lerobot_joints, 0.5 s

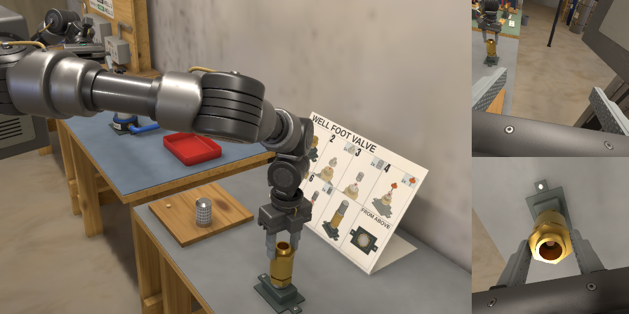R joints 94 61 -126 85 -58 4 -143, 475 -538 920, 0 0 -100, 98 -21 0, 51. L joints 41 43 -24 125 -68 37 -116, 358 118 1190, -34 -92 -22, -94 34 4, 110. Torso joints 846. Camera -145 -1073 1601, 58 66 -48, 75 -66 2
{"right_j1.pos": 93.8, "right_j2.pos": 60.9, "right_j3.pos": -125.9, "right_j4.pos": 85.1, "right_j5.pos": -57.6, "right_j6.pos": 4.4, "right_j7.pos": -143.2, "right_grip.pos": 47, "left_j1.pos": 40.6, "left_j2.pos": 43.2, "left_j3.pos": -24.3, "left_j4.pos": 124.7, "left_j5.pos": -68.4, "left_j6.pos": 37.3, "left_j7.pos": -116.3, "left_grip.pos": 100, "t1.pos": 846.1}

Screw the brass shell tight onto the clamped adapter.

{"right_j1.pos": 92.4, "right_j2.pos": 61.2, "right_j3.pos": -123.5, "right_j4.pos": 84.8, "right_j5.pos": -58.8, "right_j6.pos": 3.8, "right_j7.pos": -131.3, "right_grip.pos": 36, "left_j1.pos": 40.6, "left_j2.pos": 43.2, "left_j3.pos": -24.3, "left_j4.pos": 124.7, "left_j5.pos": -68.4, "left_j6.pos": 37.3, "left_j7.pos": -116.2, "left_grip.pos": 100, "t1.pos": 846.1}
